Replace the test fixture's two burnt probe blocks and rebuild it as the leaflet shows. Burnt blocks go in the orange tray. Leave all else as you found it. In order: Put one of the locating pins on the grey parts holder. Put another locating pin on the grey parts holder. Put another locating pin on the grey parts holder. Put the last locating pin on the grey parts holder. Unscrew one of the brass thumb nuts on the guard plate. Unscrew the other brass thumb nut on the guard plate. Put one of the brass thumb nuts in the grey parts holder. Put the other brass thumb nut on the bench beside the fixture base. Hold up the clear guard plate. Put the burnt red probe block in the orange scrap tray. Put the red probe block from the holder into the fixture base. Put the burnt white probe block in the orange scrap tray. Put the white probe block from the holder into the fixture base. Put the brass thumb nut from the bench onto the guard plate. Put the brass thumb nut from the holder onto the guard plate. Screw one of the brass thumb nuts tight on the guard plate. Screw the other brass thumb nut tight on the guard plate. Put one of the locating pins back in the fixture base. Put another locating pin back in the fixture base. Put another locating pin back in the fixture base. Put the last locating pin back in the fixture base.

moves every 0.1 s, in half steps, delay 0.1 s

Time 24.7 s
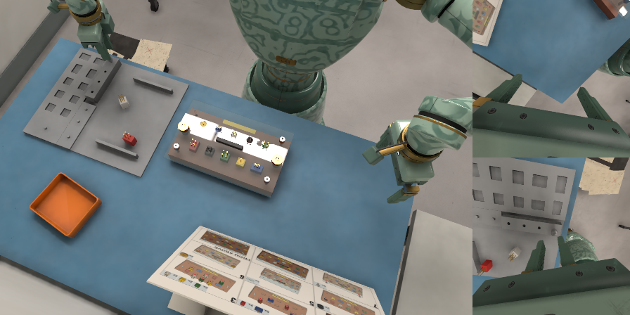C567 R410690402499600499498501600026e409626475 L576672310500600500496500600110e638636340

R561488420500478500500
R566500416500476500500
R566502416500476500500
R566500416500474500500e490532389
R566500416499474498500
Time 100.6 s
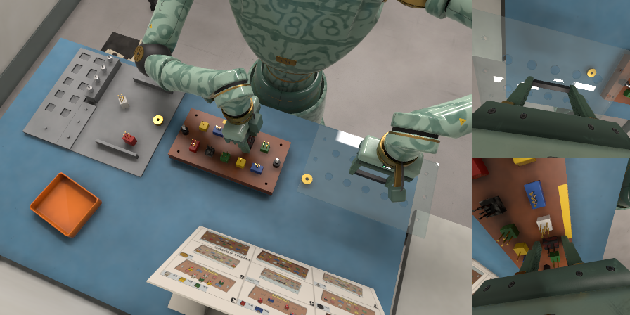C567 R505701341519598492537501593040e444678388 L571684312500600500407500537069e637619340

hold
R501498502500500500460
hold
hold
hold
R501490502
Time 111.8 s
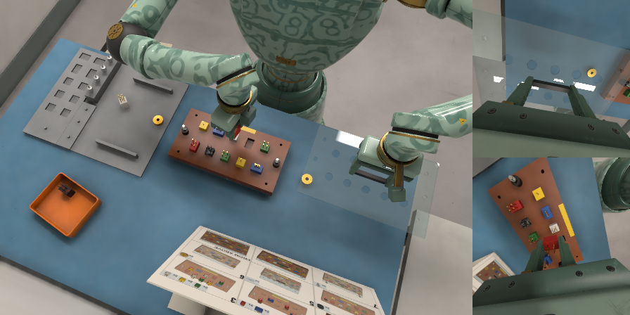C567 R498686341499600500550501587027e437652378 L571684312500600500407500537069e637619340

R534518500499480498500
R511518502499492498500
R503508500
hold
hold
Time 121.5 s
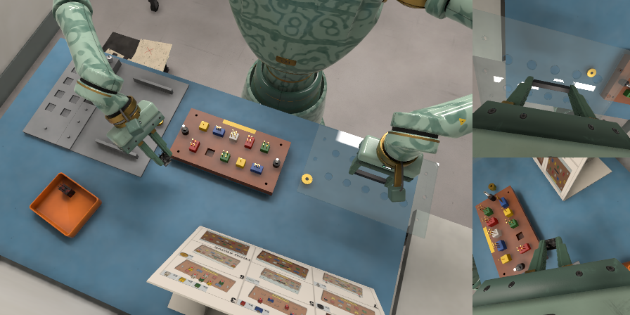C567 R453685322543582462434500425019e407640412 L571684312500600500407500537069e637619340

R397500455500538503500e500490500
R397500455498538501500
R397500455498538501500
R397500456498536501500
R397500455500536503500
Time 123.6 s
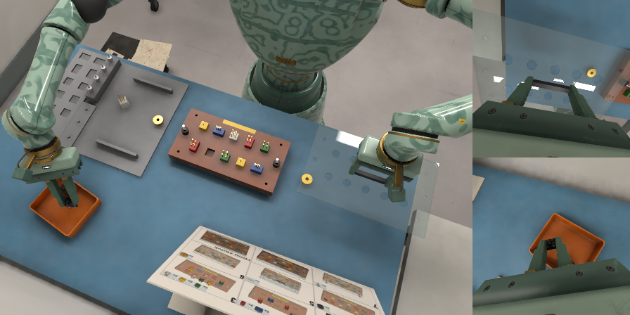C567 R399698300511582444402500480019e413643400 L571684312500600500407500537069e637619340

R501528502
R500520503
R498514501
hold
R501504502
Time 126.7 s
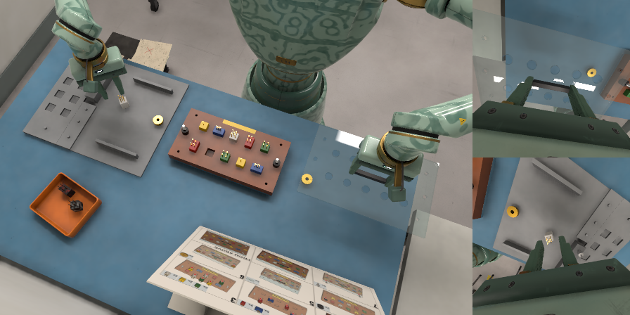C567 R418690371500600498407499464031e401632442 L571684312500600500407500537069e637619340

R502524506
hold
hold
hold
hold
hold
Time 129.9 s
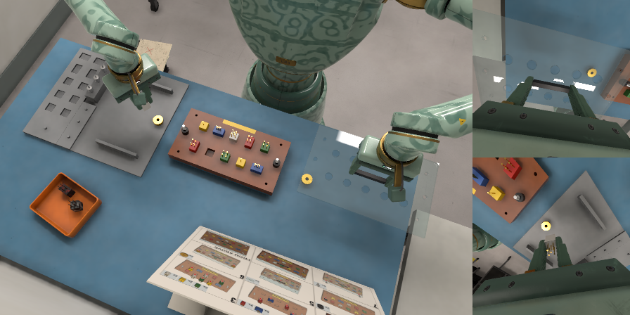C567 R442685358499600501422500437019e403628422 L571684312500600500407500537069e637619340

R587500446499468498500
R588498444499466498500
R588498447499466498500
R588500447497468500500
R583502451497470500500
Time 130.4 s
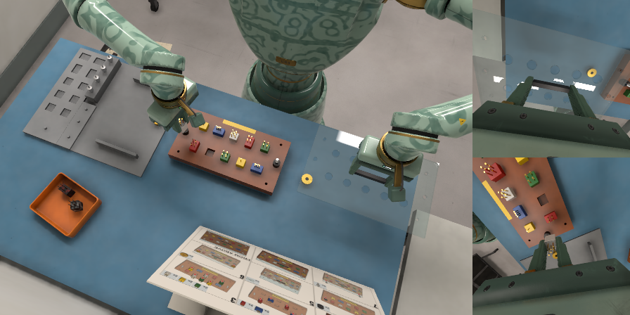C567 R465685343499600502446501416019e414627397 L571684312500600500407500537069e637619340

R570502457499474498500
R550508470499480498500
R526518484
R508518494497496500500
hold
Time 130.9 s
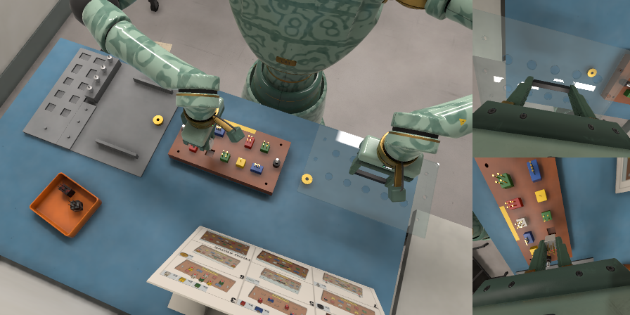C567 R479688334499600501461501408019e426630383 L571684312500600500407500537069e637619340

hold
hold
hold
R500500503
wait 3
R498520501
R498538501
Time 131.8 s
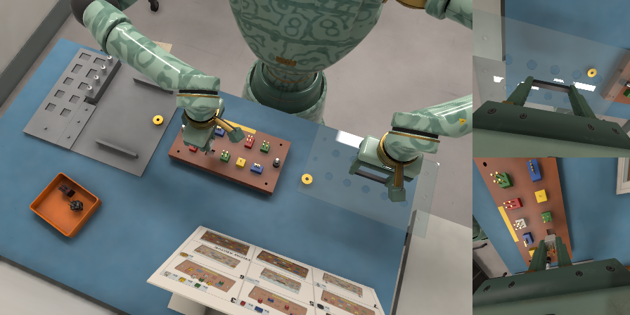C567 R479689334499600500462500408019e426631383 L571684312500600500407500537069e637619340

R500540503
R501530502
R500516503
hold
R501500502
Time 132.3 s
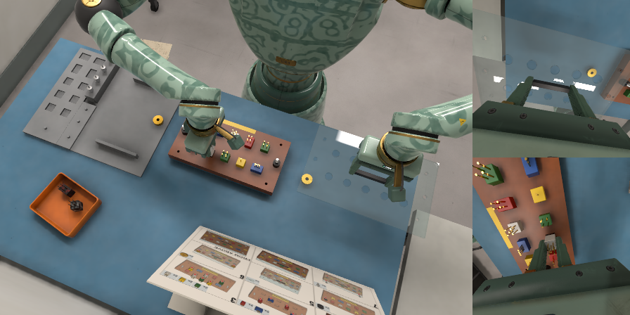C567 R479697334499600500462500407019e426636383 L571684312500600500407500537069e637619340

hold
hold
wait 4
R498500501
R498502501
hold
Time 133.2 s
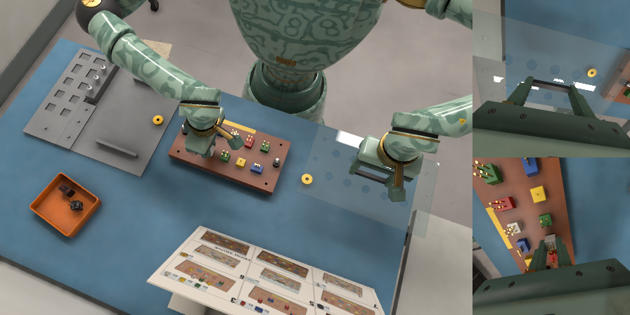C567 R479698334499600500462500408019e426636383 L571684312500600500407500537069e637619340

R501504502
R501506502
R500506500
R500508500
R500512503
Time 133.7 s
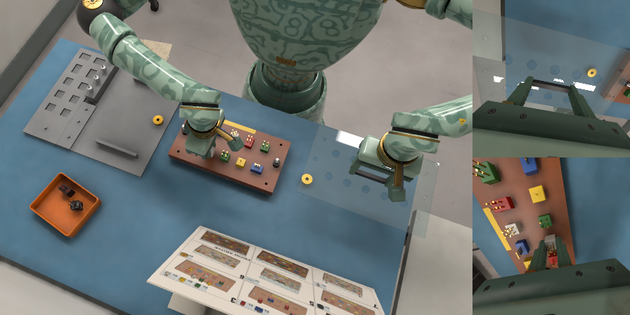C567 R479699334499600500462500408019e426637383 L571684312500600500407500537069e637619340

R500510503
R498508501
hold
hold
R501500502
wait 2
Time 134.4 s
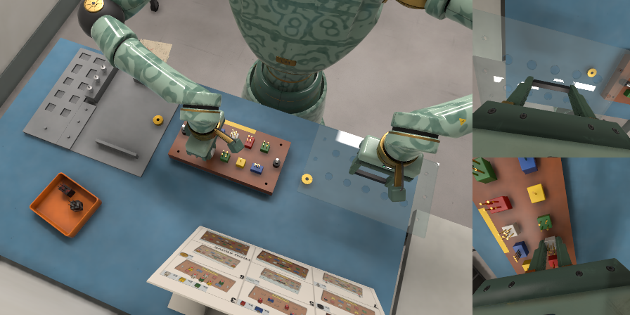C567 R479702334499600500462500408019e426639383 L571684312500600500407500537069e637619340

R500500500500500500521
hold
hold
R500498503
R500484503
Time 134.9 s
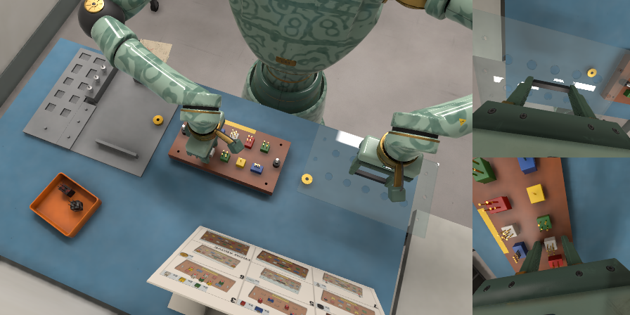C567 R479702334499600500462500408040e427639383 L571684312500600500407500537069e637619340

R500460500
R493442505500486500500
R483436514500458500500
R472448523500430500500 L487496506
R463470527500412500500 L465496513
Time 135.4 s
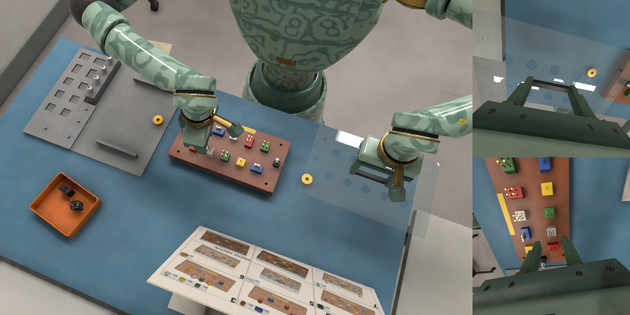C567 R477689336499600500483500402040e424633385 L571684312500600500407500537069e637619340

R459488529502402499500 L438496520
R458498530502400499500 L418496526
R458500530500400500500 L406496530
R460498531500400500500 L401498534
R460498531500400500500 L401498534
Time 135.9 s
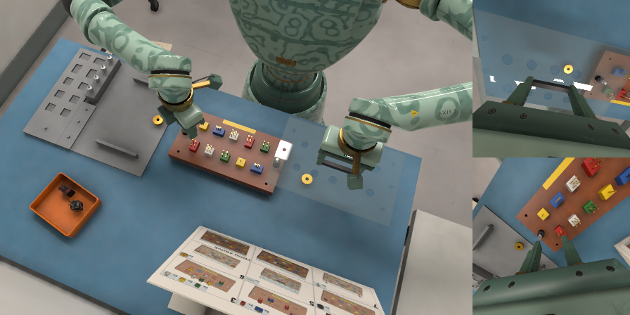C567 R465687344500600500569500427040e416638395 L551684318500600500407500536069e622616333

R459500529500400500500 L401498534
R458500530500400500500 L401496534
R460500531500400500500 L403496532
R460500531500400500500 L402496531
R459500529500400500500 L400496532
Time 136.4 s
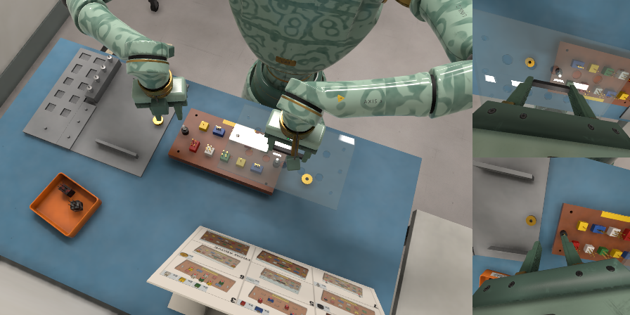C567 R453687353500600500597500524040e409646409 L521684328500600500407500537069e591613328

R459508529500402500500 L400496532
R462518529500404500500 L402498531
R469536525500420500500e499542540 L410502529
R480558517500446500500e506552533 L424510525
R490560510501470502500 L447516518
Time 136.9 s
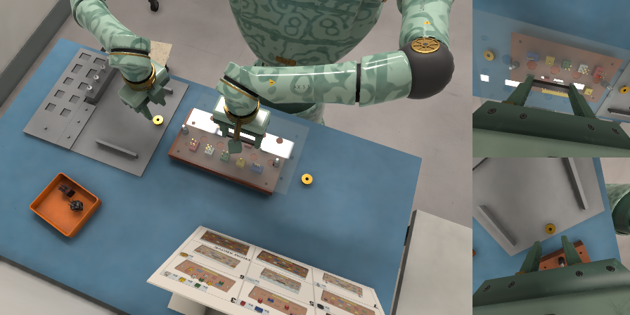C567 R444693359501600500555499583040e407653418 L498685336500600501407500537069e570614332

R495546503 L474524509
R501526502 L493518500
R503510500 L502506499
hold
hold
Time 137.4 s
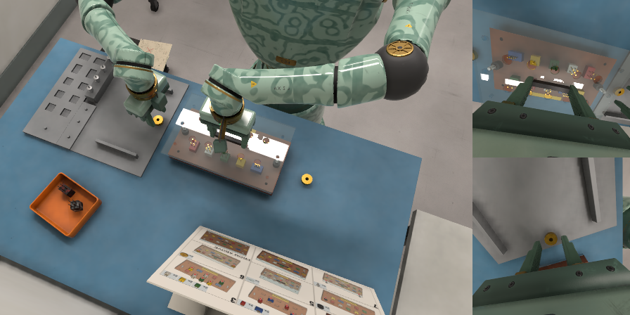C567 R444702360500600501548499588040e408660422 L492690337500600500407500537069e562618334

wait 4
L503498500
hold
hold
hold
L501500502
L501504502
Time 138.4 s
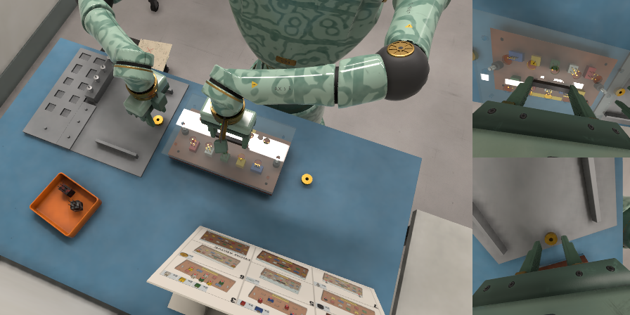C567 R444702360500600501548499588040e408660422 L493690337500600500407500537069e563618334

L501504502
L500504500
L501506502
L501508502
L501508502
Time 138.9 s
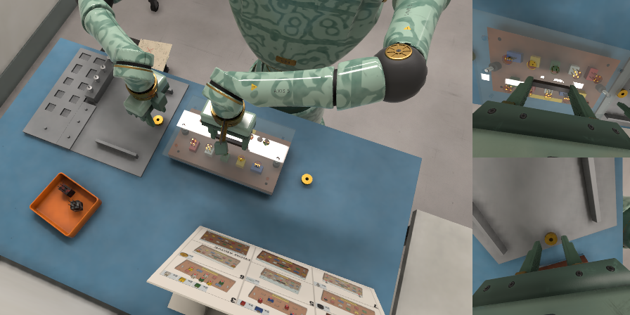C567 R444702360500600501548499588040e408660422 L493692337500600500407500537069e562619334

L502506499
L503504500
L501502502
hold
hold
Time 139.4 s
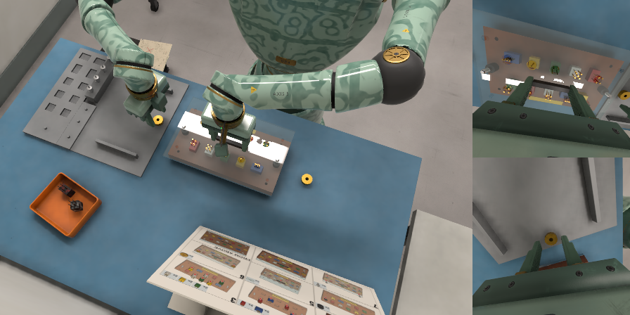C567 R444702360500600501548499588040e408660422 L493694337500600500407500537069e562621334

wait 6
L498498501
hold
L501500502
L501502502
L501502502
L501502502
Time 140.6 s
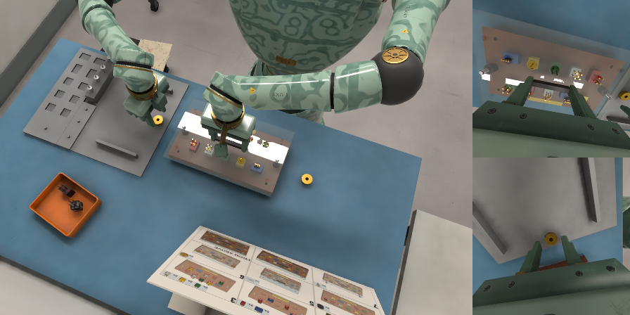C567 R444702360500600501548499588040e408660422 L492695337500600500407500537069e562621334

L501504502
L501504502
hold
hold
hold
hold
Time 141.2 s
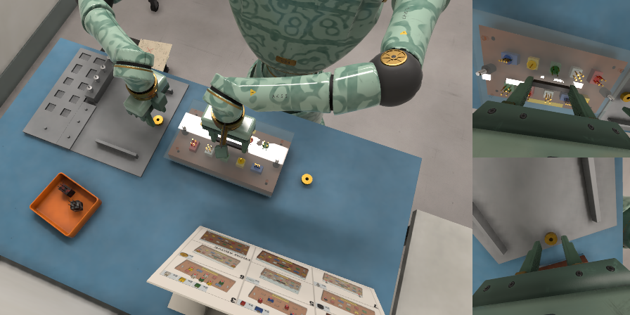C567 R444702360500600501548499588040e408660422 L493696337500600500407500537069e562622333

L500498500498500501514
L500498500498500501512
hold
L501500502
L503488500
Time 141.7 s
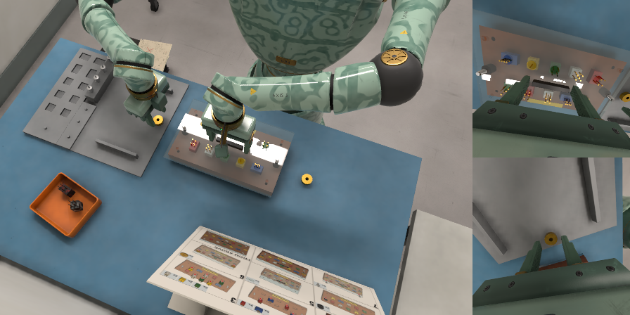C567 R444702360500600501548499588040e408660422 L492696337499600500407500537081e562622333

L504466499500498500500
L521454492500484500500
L555458481502460499500
L582472471502442499500
L593486465500434500500
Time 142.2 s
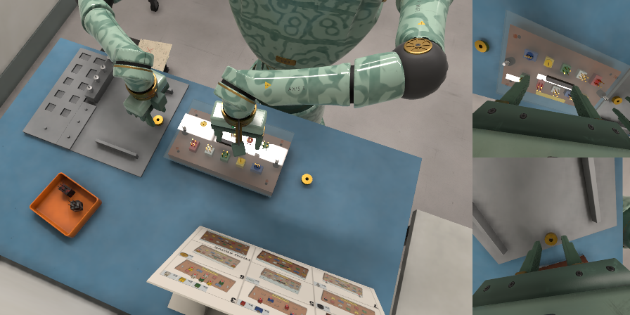C567 R443702360500600501548499588040e408660422 L500688334499600500401499517081e568615332

L598496465500430500500
L598500465502430499500
L597500463502430499500
L597500463502430499500
L590512468500436497500
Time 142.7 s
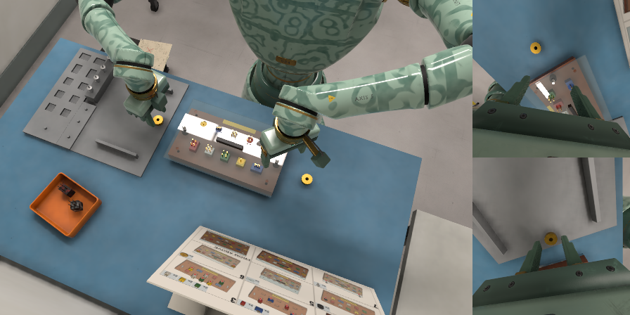C567 R444702360500600501548499588040e408660422 L526687324499600500412499453081e591606330

L576534473500444497500
L553554482500462500500
L526564491500482500500
L509558499
L501542502
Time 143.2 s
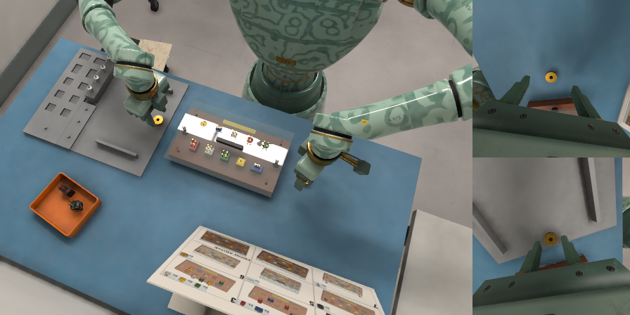C567 R444702360500600501548499588040e408660422 L541701318500600500434500424081e603611329

L501524502
L500508500
hold
hold
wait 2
R500514503 L500514503500496500460
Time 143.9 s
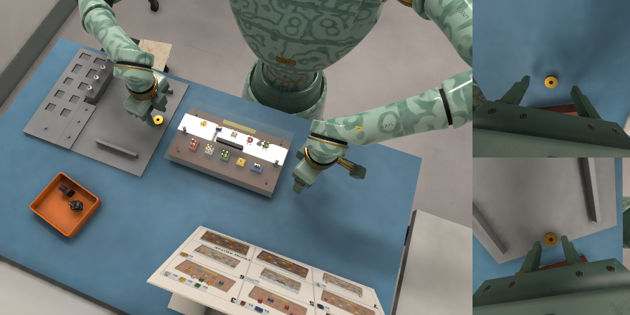C567 R444702360500600501548499588040e408660422 L541704318500600500434500425081e602613329

R500530503 L498528501500494500460
R500530500 L498528501500498500474
R500522500 L500520500
R501512502 L501512502
hold
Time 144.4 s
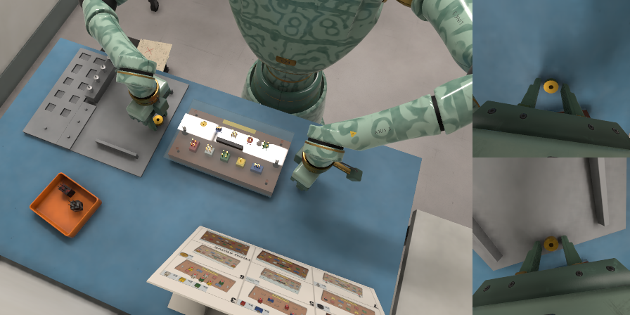C567 R443708360500600501548499588040e409663423 L541710318500600500436500423040e601616328

hold
hold
R498498501500500500460 L501498502500500500460
hold
hold
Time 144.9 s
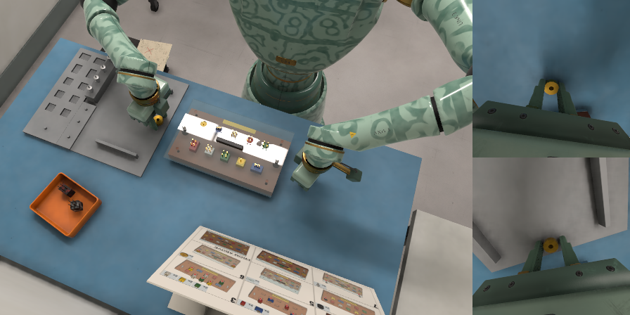C567 R443709360500600501548499588025e409664423 L541710319500600500436500423024e601616328

hold
R501490502 L500488500
R501472502 L500470500
R501456502 L500458500
R500450500 L501452502
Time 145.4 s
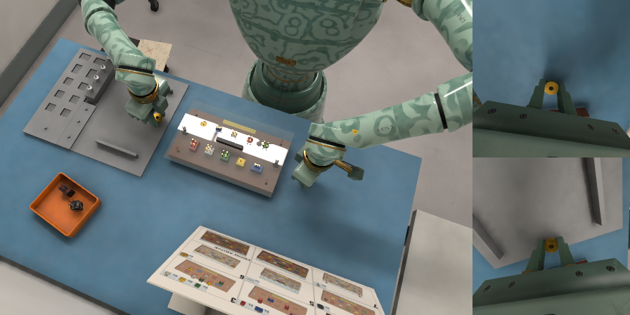C567 R443703360500600501548499588025e408660422 L541705319500600500436500423024e602613329

R503446498 L498446501
R509436496500498500500 L497438502
R530438486500492500500 L477438509500506500500
R561452469500482500500 L445446522500514500500
R576474458500478500500 L425466529499518498500
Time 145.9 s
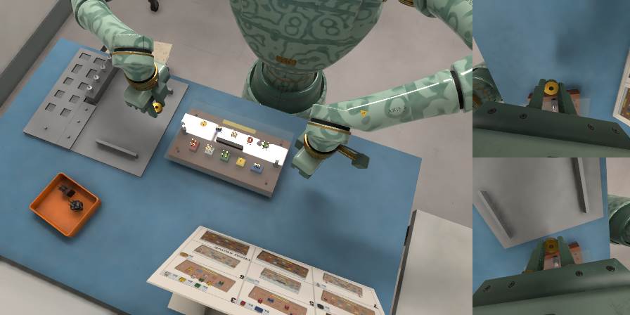C567 R448689358500600500544500590025e407653417 L537690320499600500433499425024e603606331

R575492457500480500500 L423488530500520500500
R558506468499484498500 L441504525501516502500
R533518484499490498500 L469518512500508503500
R515518497 L487518507
R503508500 L497508502
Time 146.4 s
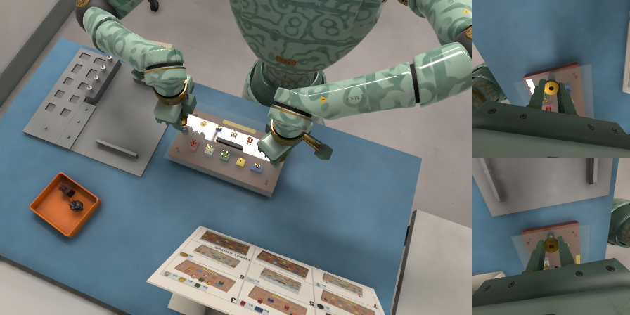C567 R463690349500600501531499595025e416654400 L522690326499600500424499435024e588605331

hold
hold
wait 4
R500500500 L498498501
R499502498 L497498502
hold
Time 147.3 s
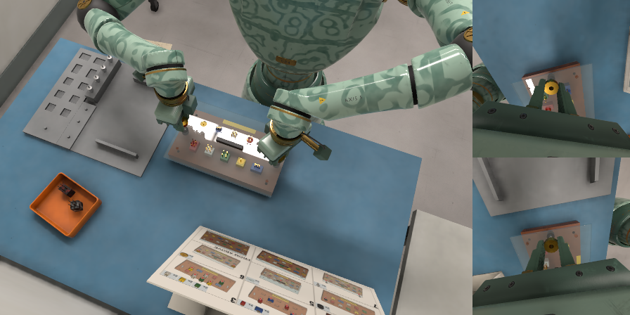C567 R463691349500600501531499595025e416655401 L522691326499600500424499435024e587606331

L500500503
hold
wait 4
R501500502 L498502501
R501504502 L498504501
R501506502 L500504500
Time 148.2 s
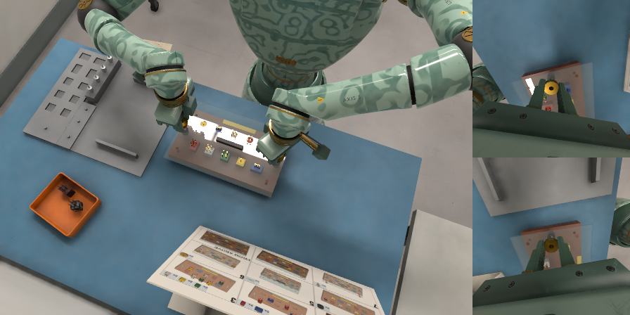C567 R463691349500600501531499595025e416655401 L521691326499600500424499435024e587606331

R501506502 L501506502
R501506502 L501506502
R501506502 L501506502
R500508500 L500508500
R500510500 L501510502
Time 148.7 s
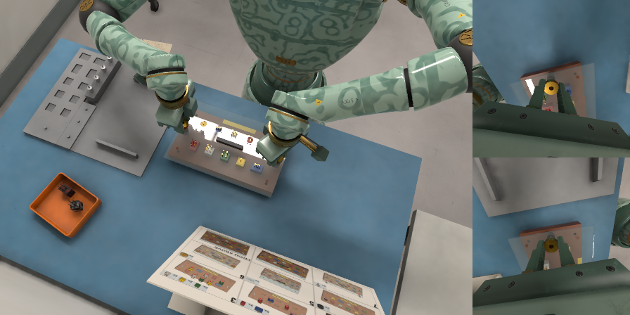C567 R463693349500600501531499595025e416657401 L521693326499600500424499435024e586607330

R501510502 L501510502
R501508502500508500500 L501508502500508500500
R501502502500546500500e498498501 L498504501500548500500
R501502502500588500500 L498502501500588500500
R501502502500606500500 L498502501500606500500
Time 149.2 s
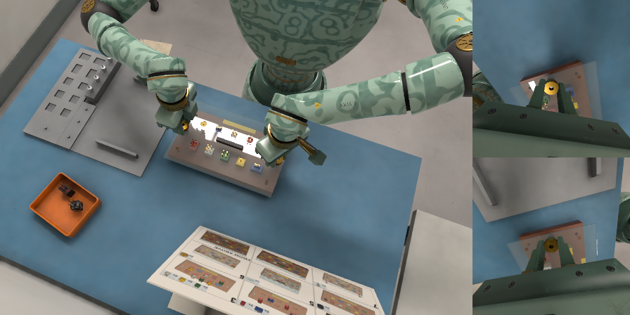C567 R463695349500600501545499589025e417658402 L521695326499600500415499447024e587610330

R501502502501610502500 L498502501500612500500
R501502502501610502500 L498502501498612501500
R500502500501610502500 L498502501498610501500
R500502500501610502500 L497502502500612500500
R500502500501610502500 L497502502500612500500
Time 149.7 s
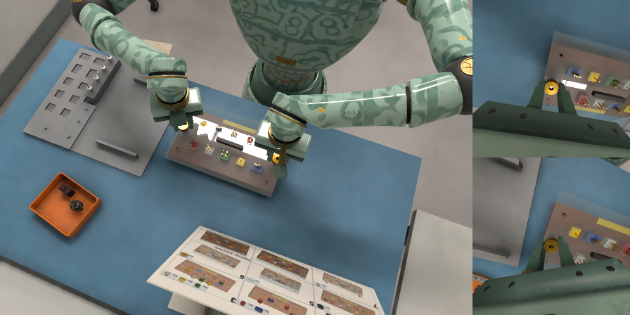C567 R463695349500600501600500507025e414650401 L521695326500600500411500545024e590619327

R500502500498610501500e497482500 L497502502500612500500
R500502500498610501500 L497502502500612500500
R500502500501610502500 L497502502498612501500
R500502500501610502500 L495502503498610501500
R500502500500610500500 L495502503498612501500
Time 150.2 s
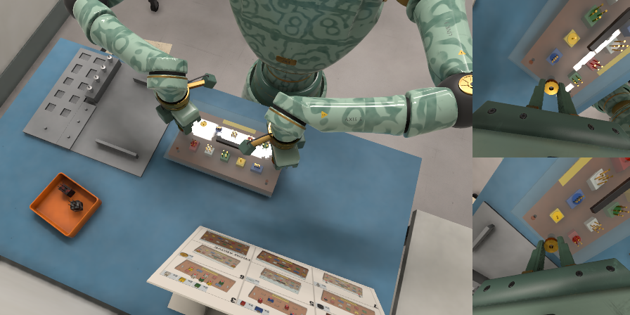C567 R463695349500600500557500418025e413644401 L522695326500600500495500600024e593628326

R500502500500610500500 L495500503498612501500
R498500501500610500500 L495500503498612501500
R498500501500610500500 L496500505498612501500
R498500501501610502500 L496500505498610501500
R500500503501610502500 L496500505500612500500
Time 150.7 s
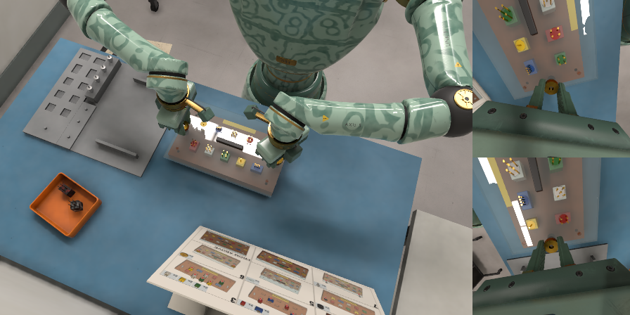C567 R463695349500600500447500415024e412636400 L522695326500600500589500546024e593638326

R500500503500610500500 L496500505500612500500
R500500503500608500500 L496500505498612501500
R500500503501608502500 L496500505500612500500e499540506
R501500504501610502500 L496500505500612500500
R501500504500610500500 L496500505501610502500
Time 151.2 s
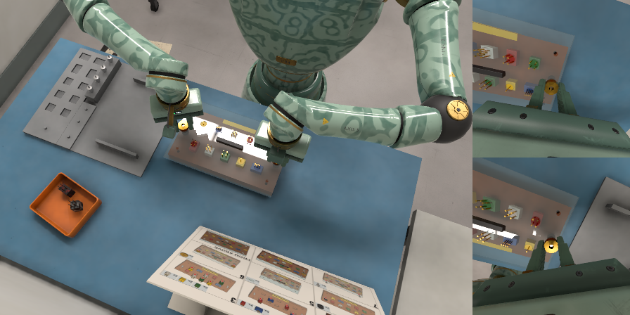C567 R463695349500600500400500492024e413631400 L521696326500600499589500455024e593645327

R502500503500610500500 L496500505501610502500
R502500503503610500500 L496500505500612500500
R502500503503610500500 L496498505500612500500
R502500503500610500500 L496498505500612503500e491540511
R502500503500602500500 L496498505500604503500
